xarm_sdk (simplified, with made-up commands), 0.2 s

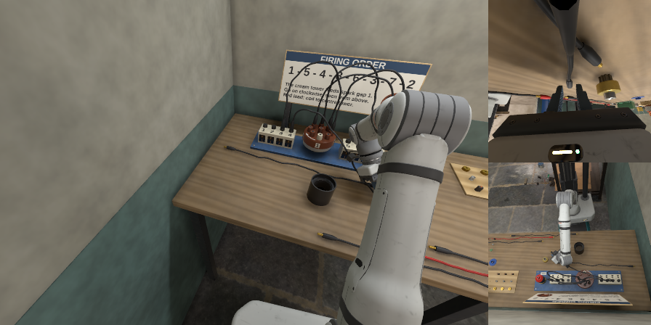R 532 -197 35, -52 -47 -71, 67 -74 0, 25. Base. Camera 5 167 599, 72 15 -68, 21 -98 0
arm.set_servo_cartesian([532.5, -196.8, 35.2, 179.9, 44.5, 42.0])
arm.set_gripper_position(192)
base.move(0.0, 0.0, 0.0)

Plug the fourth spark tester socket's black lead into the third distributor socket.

arm.set_servo_cartesian([516.1, -209.6, 19.9, 180.2, 44.9, 41.4])
base.move(-0.1, 0.0, 0.0)
